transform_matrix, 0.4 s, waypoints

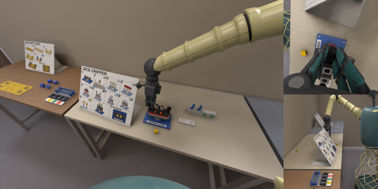R 615 -3 130, 0 0 -100, 96 -28 0, 21. Base. Camera 135 7 604, 76 7 -65, 9 -100 0
matrix: 0.282 0.959 -0.003 0.615 0.959 -0.282 -0.004 -0.003 -0.005 -0.002 -1.000 0.130; gripper: 0.021
base: 0.000 0.000 0.000

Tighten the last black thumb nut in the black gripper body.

matrix: 0.368 0.930 -0.004 0.615 0.930 -0.368 -0.002 -0.004 -0.003 -0.003 -1.000 0.131; gripper: 0.013
